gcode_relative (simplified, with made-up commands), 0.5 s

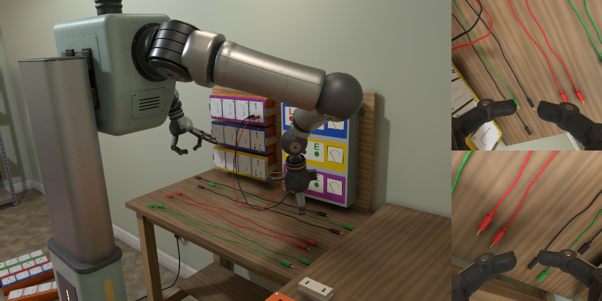R 460 -282 107, 20 5 -98, 72 67 18, 21, tips 0 -20 129, 23 102 129, 0 19 131, -23 100 131. L 445 214 214, 23 -16 -96, -78 57 -28, 20, tips 0 20 129, 23 -101 131, 0 -18 130, -23 -103 129. Base. Camera -456 -908 626, 67 69 -28, 70 -71 -6

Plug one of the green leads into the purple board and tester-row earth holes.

T1 G91 G1 X-58.0 Y-43.9 Z-14.8 A0.9 B3.5 C-16.6 S21.0
T2 G91 G1 X-64.0 Y32.4 Z-71.2 A3.1 B6.6 C17.5 S20.7
